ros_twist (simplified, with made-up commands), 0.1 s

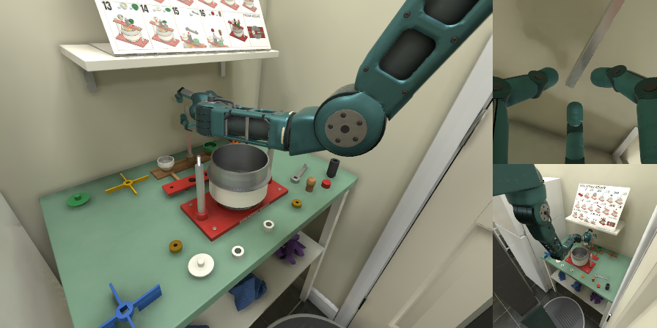R 642 127 1002, 96 16 -24, -16 99 0, 38, tips 0 -28 152, 24 14 152, -24 14 152. Base. Camera 1 360 1237, 68 -50 -53, -55 -83 6

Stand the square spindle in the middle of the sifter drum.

twist: {linear: {x: 0.021, y: 0.006, z: -0.060}, angular: {x: 0.00, y: 0.00, z: 0.00}}
gripper: {position: 0.038}
thumb: {thumb_x: 0.000, thumb_y: 0.000, thumb_z: 0.000}
index: {index_x: 0.000, index_y: 0.000, index_z: 0.000}
middle: {middle_x: 0.000, middle_y: 0.000, middle_z: 0.000}
cmd_vel: {linear: {x: 0.000, y: 0.000}, angular: {z: 0.00}}
